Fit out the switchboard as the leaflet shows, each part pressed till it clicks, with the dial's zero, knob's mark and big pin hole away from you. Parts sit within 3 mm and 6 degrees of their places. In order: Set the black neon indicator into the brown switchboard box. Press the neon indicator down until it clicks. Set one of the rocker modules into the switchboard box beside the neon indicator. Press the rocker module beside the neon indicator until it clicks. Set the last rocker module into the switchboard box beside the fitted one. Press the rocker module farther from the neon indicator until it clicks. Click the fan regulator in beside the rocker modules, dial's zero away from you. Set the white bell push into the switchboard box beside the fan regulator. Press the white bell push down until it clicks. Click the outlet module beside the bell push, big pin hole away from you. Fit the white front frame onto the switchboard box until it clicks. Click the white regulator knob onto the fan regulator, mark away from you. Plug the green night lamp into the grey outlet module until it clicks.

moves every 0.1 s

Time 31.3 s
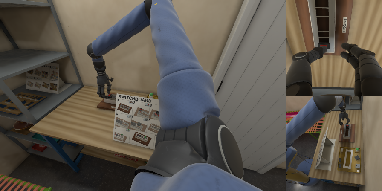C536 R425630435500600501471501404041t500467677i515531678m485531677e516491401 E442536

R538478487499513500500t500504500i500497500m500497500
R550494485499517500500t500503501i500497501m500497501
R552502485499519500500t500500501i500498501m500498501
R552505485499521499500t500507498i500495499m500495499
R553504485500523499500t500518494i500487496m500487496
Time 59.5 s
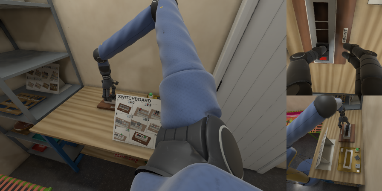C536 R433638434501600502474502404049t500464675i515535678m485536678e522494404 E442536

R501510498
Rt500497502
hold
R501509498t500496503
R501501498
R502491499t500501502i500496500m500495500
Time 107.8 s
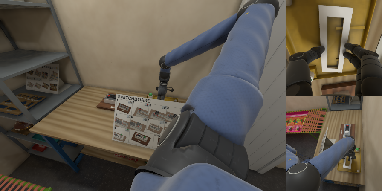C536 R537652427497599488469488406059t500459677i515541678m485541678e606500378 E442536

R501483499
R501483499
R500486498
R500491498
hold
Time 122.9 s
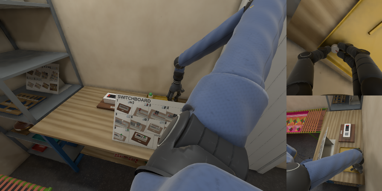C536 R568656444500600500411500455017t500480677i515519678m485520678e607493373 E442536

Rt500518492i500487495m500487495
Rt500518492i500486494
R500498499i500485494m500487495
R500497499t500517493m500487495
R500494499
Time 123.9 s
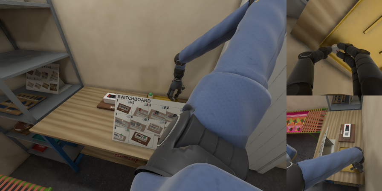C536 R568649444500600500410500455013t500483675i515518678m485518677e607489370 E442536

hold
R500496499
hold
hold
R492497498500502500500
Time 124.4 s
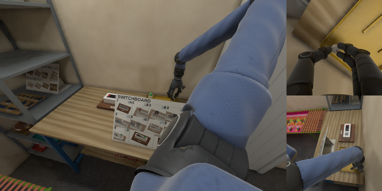C536 R568647444500600500410500456013t500483675i515518678m485518677e607488369 E442536

R481495497500505500500
R467494497500509500500
R457493497500513501500
R450491498500518501500
R447490497500521501500e492519519
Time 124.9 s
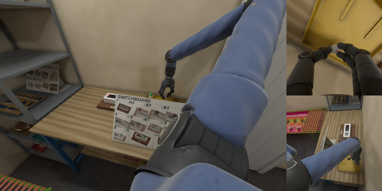C536 R547644444499600500402499478013t500483675i515518678m485518677e606492373 E442536

R446491496500523501500
R446491496500525501500
R447491497500526502500
R447491497500527502500
R446491496500528501500
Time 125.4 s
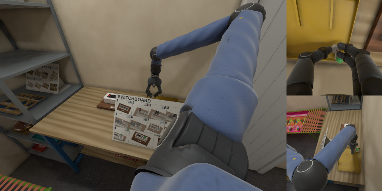C536 R518640443498600502403497525013t500483675i515518678m485518677e602505384 E442536

R447491496500528501500
R452492496500525501500
R457492497500523501500
R464493497500519501500e483536521
R474495498501513500500e488527515
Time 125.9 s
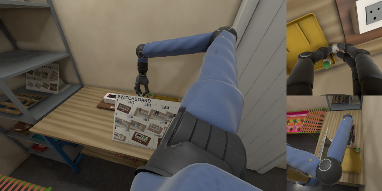C536 R496637442498600503422496562013t500483675i515518678m485518677e595525396 E442536

R481496497501509500500e490526512
R484496498500508501500e492525510
R484496498500508501500e489509508
R484496498501508500500e484489506
R483495498501508500500e481476504
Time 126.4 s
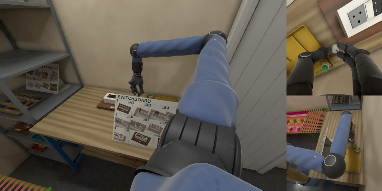C536 R487636441498600505432495573013t500483675i515518678m485518677e588529401 E442536

R479494498500509501500e475467503
R474493498500510501500t500516493i500484493e469463503
R471494497500511501500e467471505
R469494498501512501500
R464492498501513501500
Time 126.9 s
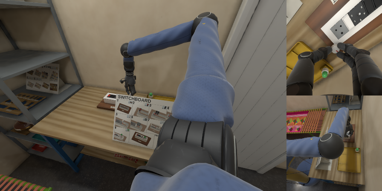C536 R472634441499600506448495585013t500482675i515518677m485518677e572511403 E442536

R458491498501514501500
R453491496500511501500
R452492496500506501500
R458495497500503501500
R469499497
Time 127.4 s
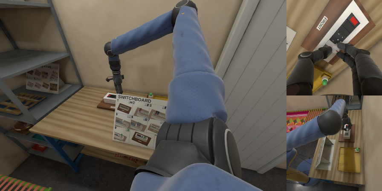C536 R449631440500600506461495592013t500482675i515518677m485518677e547501405 E442536

R481502498
R489504499
R495503499
hold
hold
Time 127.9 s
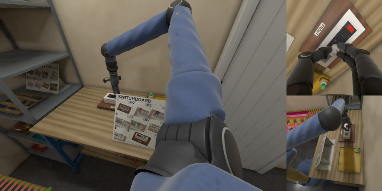C536 R444633440500600506461494592013t500482675i515518677m485518677e540500406 E442536

hold
hold
R500503499501500500500
R499507498501501499500
R499508498
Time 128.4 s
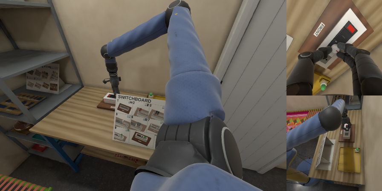C536 R444636440500600507461494592013t500482675i515518677m485518677e539501406 E442536

R500507499
hold
R501500499
hold
hold
R500502499
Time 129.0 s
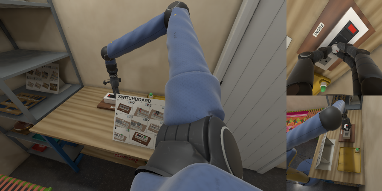C536 R444637440500600507461494592013t500482675i515518677m485518677e538502407 E442536

R501506499
R501508499
R501510499
Rt500518492i500487495
hold
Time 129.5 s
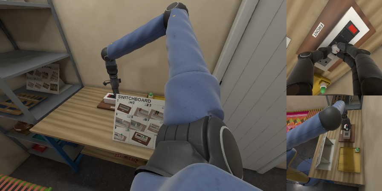C536 R444639441500600507461494592013t500483675i515518677m485518677e537503408 E442536

R501509499
hold
hold
R501504499
R501499499
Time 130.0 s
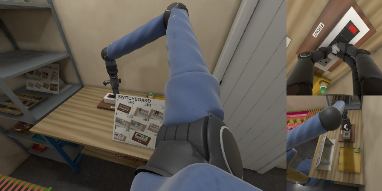C536 R444639441500600506461494592012t500483675i515518676m485518677e537503408 E442536

R501497499
R501495499
hold
R501495498
hold
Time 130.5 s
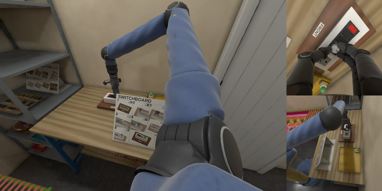C536 R444638440500600506461494592013t500483675i515518677m485518677e538502407 E442536

hold
Rt500513494i500489496m500490496
Rt500504498i500496499m500497499
Rt500499500i500501500m500501500
Rt500498500i500502500m500502500
Rt500497500i500503500m500503500
R500498499
Ri500501499
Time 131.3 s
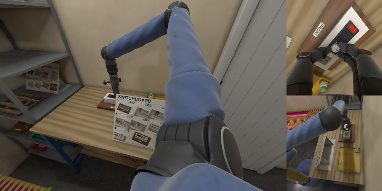C536 R444637440500600507461494592020t500479675i515522678m485521677e538502407 E442536

hold
Rt500498500i500501500m500501500
Rt500497501
Rt500497501m500502501
Ri500501501
hold
R500497499
R501490499t500499501
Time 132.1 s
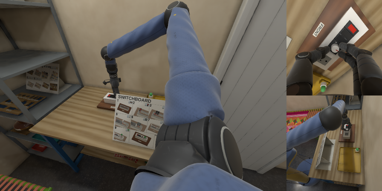C536 R444637440500600507461494592025t500475676i515524678m485524678e538502407 E442536

R503482499500498500500t500495501i500504500m500504500
R513476501500492500500t500490500i500509500m500509500
R526476504500484500500
R539484508499476500500m500506500
R548495510499470499500
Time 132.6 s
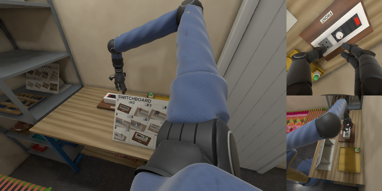C536 R457628443498600506438494578044t500466676i515532678m485532678e552499404 E442536

R550501511499466499500
R549502511499463499500
R548501510499460498500
R547501510500460498500
R548501510500460498500
